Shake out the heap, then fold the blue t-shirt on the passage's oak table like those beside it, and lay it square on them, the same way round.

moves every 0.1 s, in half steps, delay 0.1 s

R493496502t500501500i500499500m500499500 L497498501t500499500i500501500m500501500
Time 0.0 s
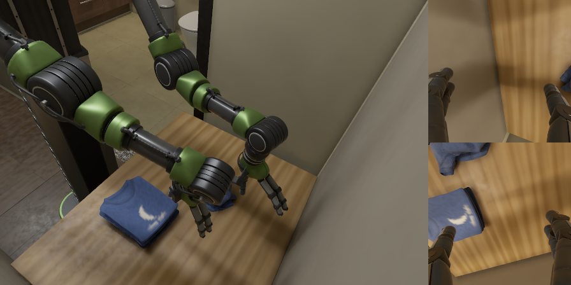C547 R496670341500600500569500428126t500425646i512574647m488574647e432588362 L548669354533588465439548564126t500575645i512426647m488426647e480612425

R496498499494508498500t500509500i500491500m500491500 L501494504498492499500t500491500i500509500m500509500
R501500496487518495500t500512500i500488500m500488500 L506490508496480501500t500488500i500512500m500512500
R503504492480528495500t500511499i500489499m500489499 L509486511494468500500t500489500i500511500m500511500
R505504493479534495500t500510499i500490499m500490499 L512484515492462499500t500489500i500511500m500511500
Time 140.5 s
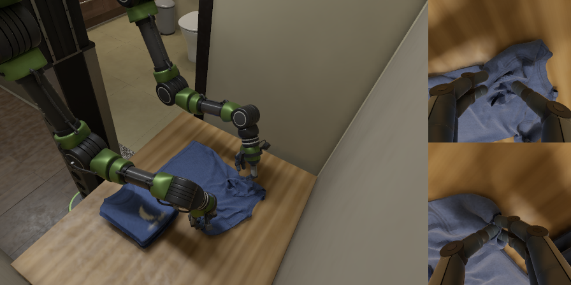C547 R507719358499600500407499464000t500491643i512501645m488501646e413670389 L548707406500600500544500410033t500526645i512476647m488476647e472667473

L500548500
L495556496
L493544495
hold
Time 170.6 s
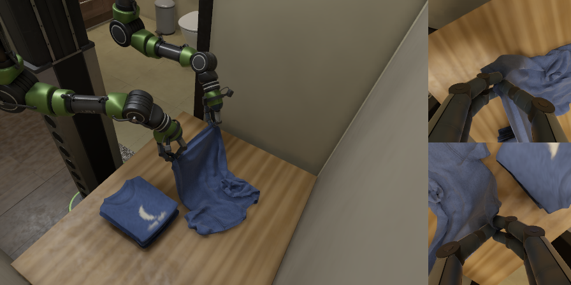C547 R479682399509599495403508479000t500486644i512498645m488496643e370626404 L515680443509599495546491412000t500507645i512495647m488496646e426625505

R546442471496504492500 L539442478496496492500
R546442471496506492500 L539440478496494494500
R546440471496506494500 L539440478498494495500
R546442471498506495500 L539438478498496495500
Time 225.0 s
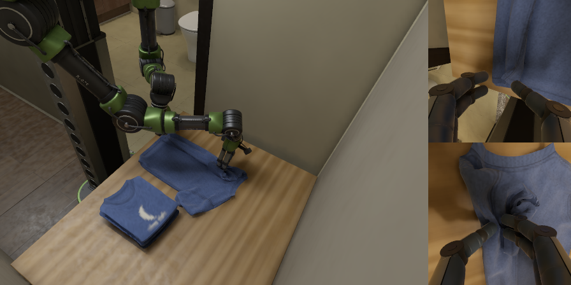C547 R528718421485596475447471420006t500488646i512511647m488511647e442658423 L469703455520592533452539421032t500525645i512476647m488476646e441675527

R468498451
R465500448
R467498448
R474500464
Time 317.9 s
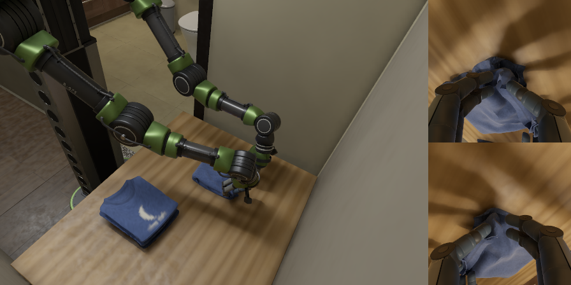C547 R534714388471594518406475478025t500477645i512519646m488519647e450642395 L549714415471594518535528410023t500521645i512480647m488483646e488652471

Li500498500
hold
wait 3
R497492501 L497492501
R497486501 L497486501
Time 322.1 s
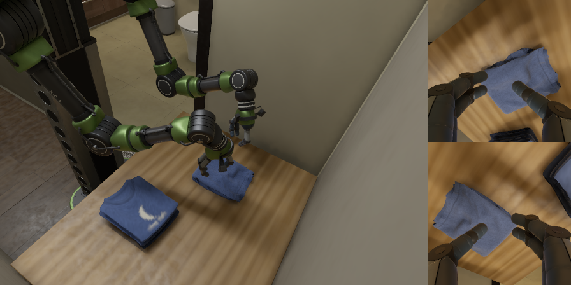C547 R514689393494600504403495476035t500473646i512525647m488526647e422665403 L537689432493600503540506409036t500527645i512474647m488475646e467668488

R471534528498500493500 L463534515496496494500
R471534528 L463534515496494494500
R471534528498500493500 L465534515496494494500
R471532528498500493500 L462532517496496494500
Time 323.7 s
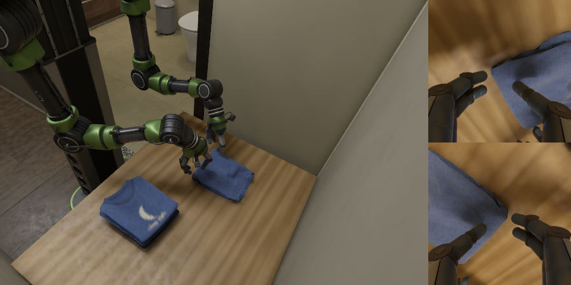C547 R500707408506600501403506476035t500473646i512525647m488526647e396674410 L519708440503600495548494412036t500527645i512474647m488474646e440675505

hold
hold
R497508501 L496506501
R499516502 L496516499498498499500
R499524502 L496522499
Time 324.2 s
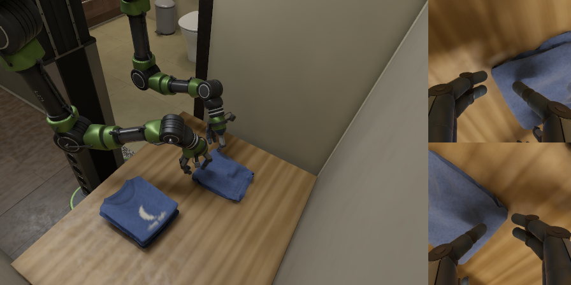C547 R500709408506600501403506476035t500473646i512525647m488526647e396674410 L519709440503600495548494412036t500527645i512474647m488474646e439675505

R499524502 L496526499
R499526502 L496526499500500500500
R499526502 L494526498
R499526502 L496524499
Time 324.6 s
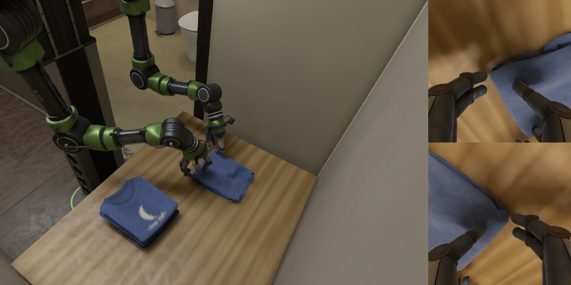C547 R500713408506600501403506476035t500473646i512525647m488526647e395674411 L518713439503600494548493413036t500527645i512474647m488474646e438675506

R499526502 L496526499
R500526500 L496526499
R500524500 L496524499
L496516499
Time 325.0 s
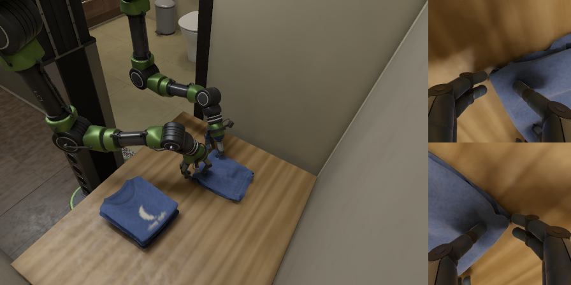C547 R500717408506600501403506476035t500473646i512525647m488526647e395674411 L518717439503600494548494413036t500527645i512474647m488474646e438675506

R497508501
R497502501500498500500 Lt500500501
hold
hold
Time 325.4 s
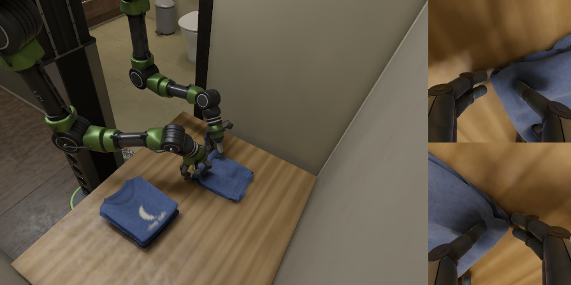C547 R500719408506600502403506476035t500473646i512525647m488526647e394674411 L518718439503600494548493413036t500527646i512474647m488474646e437675507

R498500499500500500500 Lt500499500
hold
hold
R500500500 L500502500
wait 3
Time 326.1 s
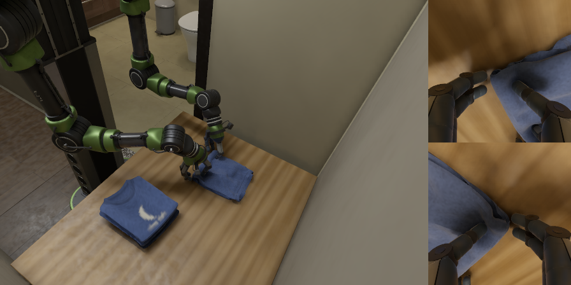C547 R500719408506600502403506476035t500473646i512525647m488526647e395674411 L518719439503600494548493413035t500526646i512474647m488474646e437675506

hold
R498502499
L497502501t500501500
R498504499
hold
L498502499
R499504502
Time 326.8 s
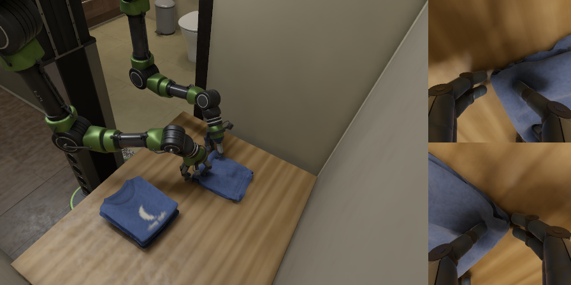C547 R500719408506600502403506476035t500473646i512525647m488526647e394674411 L518719439503600494548493413036t500527646i512474647m488474646e437675507

hold
L500502500
R498502499t500499500
hold
R498504499
L497502501
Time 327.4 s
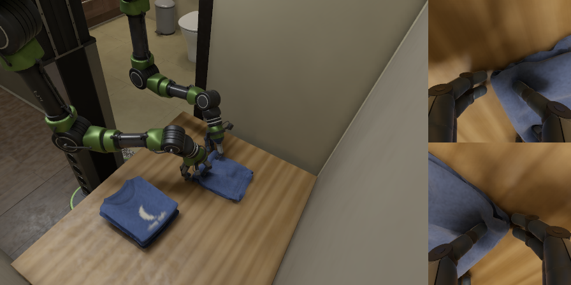C547 R500720408506600502403506476035t500473645i512525647m488526647e394674411 L518719439503600494548493413036t500527645i512474647m488474646e437675506

hold
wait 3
R500502500t500504501i500494500m500495500 L500502500t500495500i500505500m500505500
R502502501 L501502496
R506502502t500504500i500494499m500495500 L503502492t500495500i500505500
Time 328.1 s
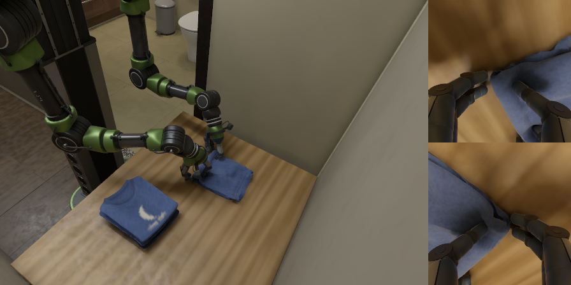C547 R501719408506600502403507476029t500476646i512521647m488523647e395674411 L518719439503600494548493413029t500524645i512477647m488478646e438675506

R506504502t500506500i500494500m500495500 L503500492t500495500i500505500m500504500
R506504502i500494500m500495500 L503500492t500495500i500505500m500504500
R506504502t500505500i500495500m500495500 L503502492t500496500i500505500m500504500
R506504502t500505500i500494500m500495500 L503502492t500495500i500505500m500504500
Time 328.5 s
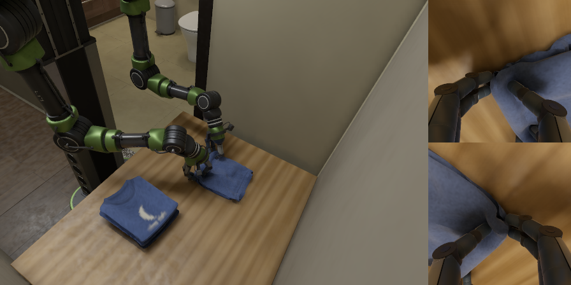C547 R502719408506600502403507476018t500481645i512515647m488517647e396674410 L519719437503600494548493413019t500519645i512483647m488482646e439675506

R504504501t500505500i500494500m500495500 L502502494i500505500m500505500
R502504501t500505500i500494500m500495500 L502502494t500496500i500505500m500505500
Rt500505500i500494500m500494500 Lt500496500i500505500m500505500
R499504502t500505500i500493499m500494499 Lt500496500i500505500m500505500
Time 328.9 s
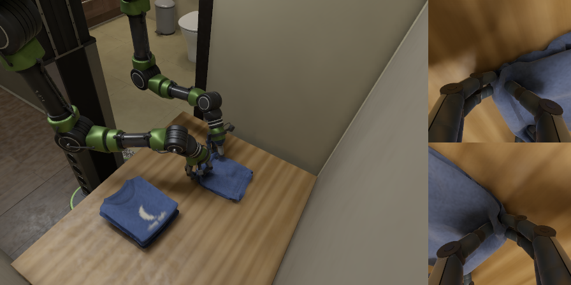C547 R503719409506600502403507476009t500485645i512510647m488513647e397674410 L519719436503600494548493413011t500515645i512487647m488485647e439675505

Rt500499500i500493499m500494499 Lt500496501i500506500m500506500
Rt500499500i500493499m500494500 Lt500495500i500506499m500506499
Ri500493499m500494500 L498502499t500500499i500506499m500507499
Rm500493499 Lt500500499i500507499m500507499
Rm500492499 Lm500507499
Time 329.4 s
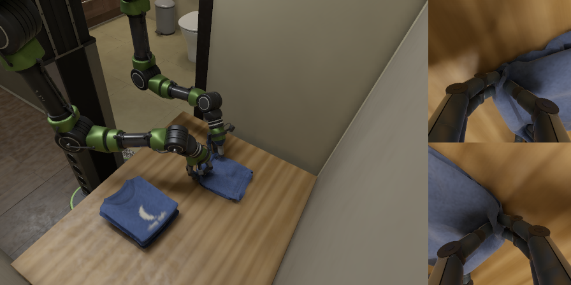C547 R503719409506600502403506476005t500485646i512505648m488508648e397674410 L519719436503600494548493413005t500514646i512493647m488489648e440675505

Rt500504498i500494497m500495497 Lt500499500i500507499m500508499
Rt500510497i500490496m500492496 Lt500499500m500508499
Rt500514494i500487494m500488494 Li500503499m500504499
Rt500514495i500487494 Lt500493498i500506497m500507497
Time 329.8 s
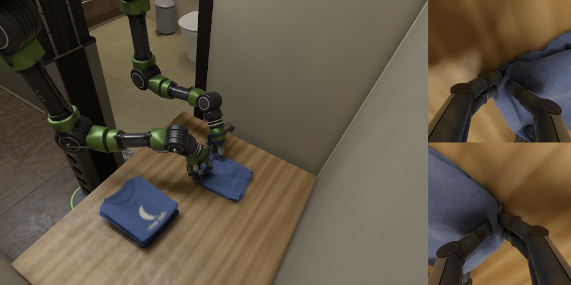C547 R503719409506600501403506476003t500485645i512504648m488506647e397674410 L519719436503600494548493413004t500516646i512496648m488493649e440675505

Lt500488495i500510495m500511494
R498504499t500514495 Lt500484493i500513493m500513493
Li500513494m500513494
Lt500485494
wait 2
R499500502499500504500 L500498500503498503500
R499496502498500506500 L500494500505498504500
R500490500499500508500 L501488498507500505500
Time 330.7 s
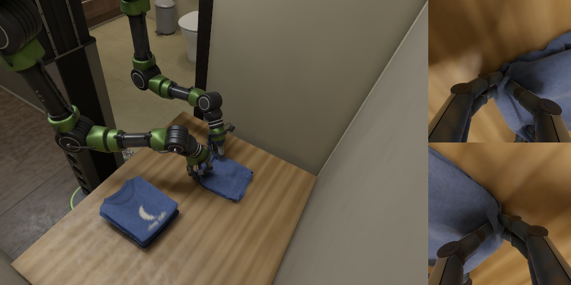C547 R503719409505600501403506476002t500485645i512504648m488506647e397674410 L519719436503600495549494413003t500515645i512496647m488493648e440675505

R500484500499500508500 L501482498508500503500
R500478500499500508500 L501476498508500503500
R500472500498500506500 L503472499508500503500
R500470500 L503472499
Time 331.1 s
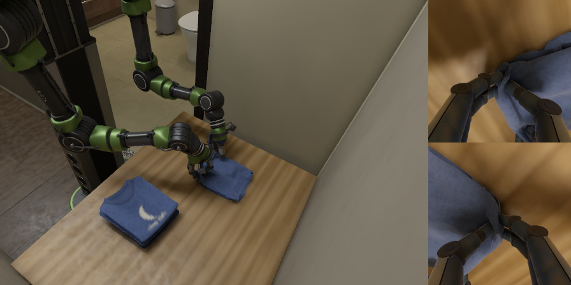C547 R503716408501600501403501476002t500486645i512504648m488506647e401673410 L520716436500600499549499413002t500515645i512496647m488494647e443675503

R502472501 L503472497502502501500
R503472499499500502500 L503472497
R506468496 L506468496500502500500
R508464494 L508464494500502500500
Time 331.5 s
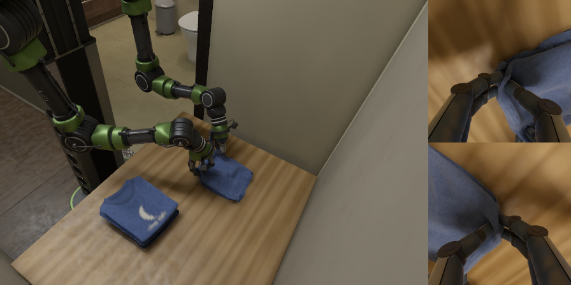C547 R504712408500600500403500476002t500486645i512504648m488506647e402673410 L521712435500600500548500412002t500515645i512496647m488494647e444675501

R509462493 L511462493
R511458491 L511458493500502500500
R511456491 L513456494500504500500
R511454491 L513452492
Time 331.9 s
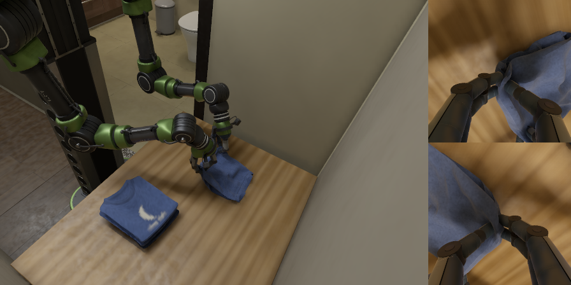C547 R506706407499600500403499476002t500486645i512504648m488506647e405672410 L523706434500600500547500412002t500515645i512496647m488494647e447674499

R511456491 L513456494
R508468494 L508466494
R503482497
hold
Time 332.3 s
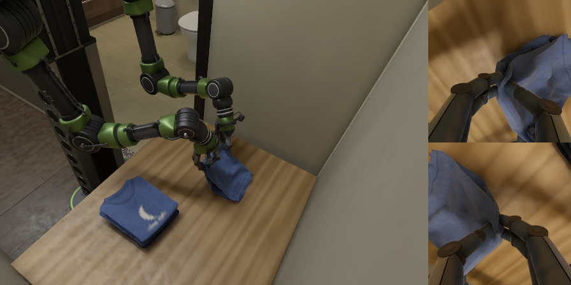C547 R508700406499600500403499476002t500486645i512504648m488506647e409671409 L525700433500600500546500411002t500515645i512496647m488494647e451674497

R498496499
hold
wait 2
R503486497 L505486498500502500500
R508472494 L510472495
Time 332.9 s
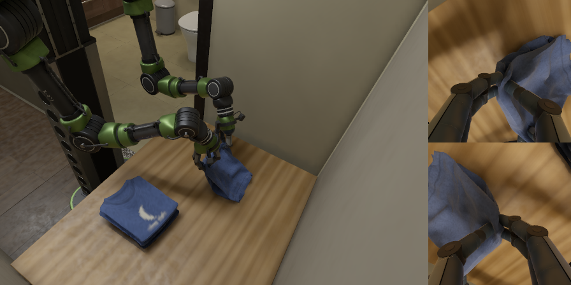C547 R508700406499600500403499476002t500486645i512504648m488506647e410671409 L525699433500600500546500411002t500515645i512496647m488494647e451674496

R513460492 L515462493500504500500
R516456491 L513460492
R514456490 L513458492
R511456491 L511458493500502500500
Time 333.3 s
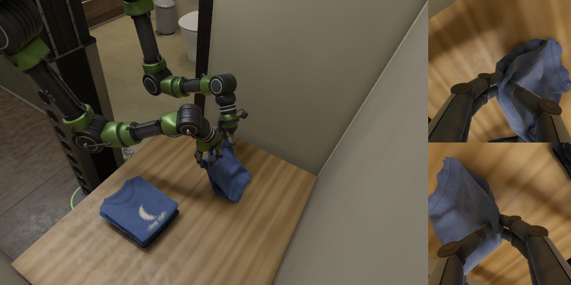C547 R510694404499600500403499476002t500486645i512504648m488506647e414669408 L527694432500600500544500410002t500515645i512496647m488494647e456672493

R509458493501502498500 L511458493500504500500
R509458493 L509458493
R506460494 L508458494500504500500
R506458494 L506458494
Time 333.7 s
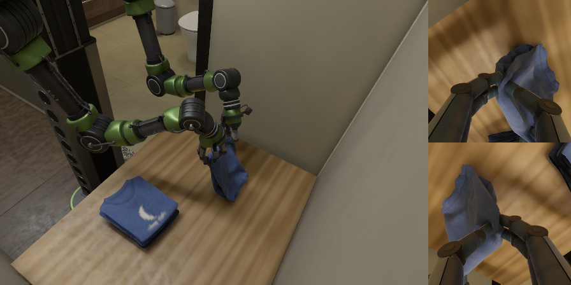C547 R512687403500600500403500476002t500486645i512504648m488506647e418668408 L529687431500600500543501410002t500515645i512496647m488494647e460671490

R504458495 L504460495
R502460494 L504460495498502499500
R502460494 L501460496
R500460494 L499460496500502500500
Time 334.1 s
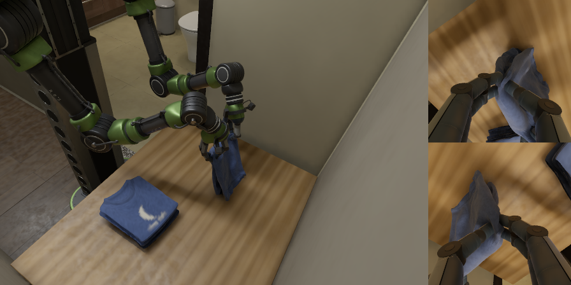C547 R513681402500600500403500477002t500486645i512504648m488506647e420666407 L530681430500600500542500409002t500515645i512496647m488494647e463670489

R499460496 L499460496
R498462495 L498462493
R498462495 L498462495
R498462495 L498462495500502500500
